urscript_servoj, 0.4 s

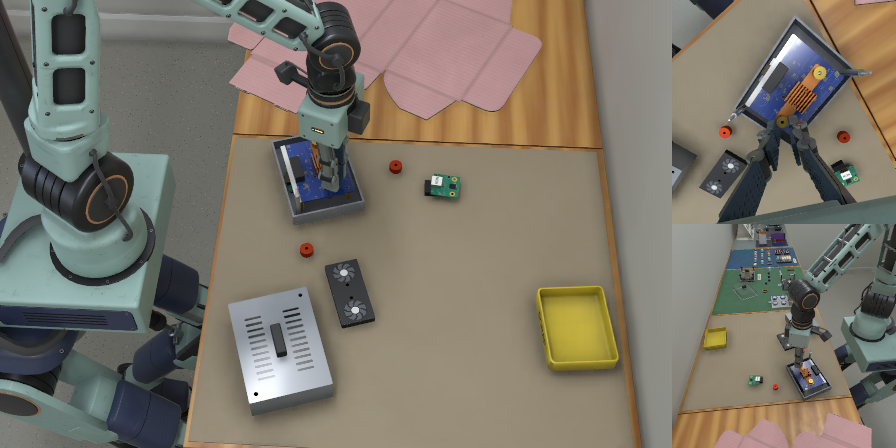R joints -56 8 -35 127 6 46 -143, 354 138 68, 0 0 -100, 34 94 0, 14. Torso joints 238. Base. Camera 417 -712 1176, -4 56 -82, 100 6 -1
servoj([-0.9805, 0.1350, -0.6146, 2.2226, 0.1102, 0.8065, -2.4965])
rq_move(229)
set_torso([0.238])
set_base([0.000, 0.000, 0.0000])

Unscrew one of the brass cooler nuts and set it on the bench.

servoj([-0.9725, 0.0954, -0.6382, 2.2062, 0.0730, 0.8578, -2.3496])
rq_move(255)
